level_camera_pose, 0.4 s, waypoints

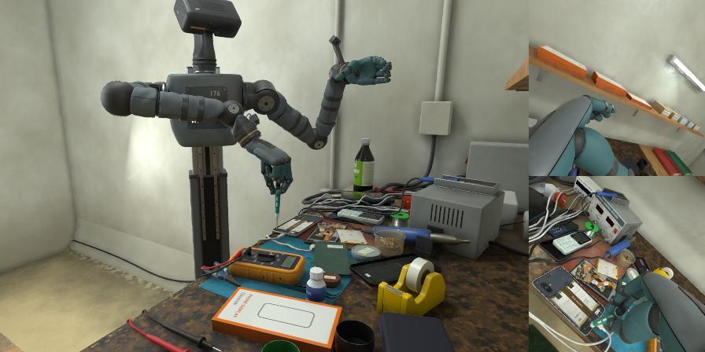R 30 222 839, 5 100 3, 93 -4 -36, 2, tips 14 37 124, 25 55 126, 6 53 125, -10 41 60, -21 40 54. L 250 -69 923, -39 24 -89, -87 23 44, 96, tips 15 12 123, 21 -106 124, 4 -106 125, -13 -107 122, -28 -104 102. Camera 342, 0 22 98, 100 1 0
R508556460505600503593496464002t500500500i500500500m500500500r500500500l500500500 L562483481461524411413523544096t500500500i500500500m500500500r500500500l500500500

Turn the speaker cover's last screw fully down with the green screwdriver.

R507556460507600500561496421000t500506499i499495499m500498499
